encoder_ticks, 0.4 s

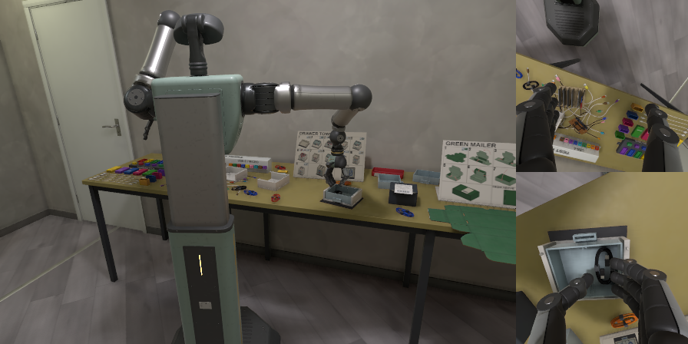R joints 86 86 -112 98 -64 -5 43, 374 -557 89, 0 -2 -100, 53 85 -2, 24, tips 0 -22 145, 23 20 146, 0 20 146, -23 21 147. L joints 153 -17 146 132 32 28 81, 402 328 337, 0 1 -100, 0 100 1, 126, tips 0 76 145, 23 -74 147, 0 -74 147, -23 -74 147. Torso joints 826. Base. Camera -1104 -318 659, 94 10 -32, 9 -100 -4
3024,3029,774,3161,1316,1994,2539,24,0,-22,145,23,20,146,0,20,146,-23,21,147,3791,1855,3706,3549,2414,2372,2966,126,0,76,145,23,-74,147,0,-74,147,-23,-74,147,826,0,0,2048

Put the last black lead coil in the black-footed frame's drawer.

3074,2988,724,3227,1315,1972,2678,44,0,-33,145,23,31,146,0,31,146,-23,31,147,3788,1856,3706,3549,2414,2370,2966,126,0,76,145,23,-74,147,0,-74,147,-23,-74,147,827,0,0,2048
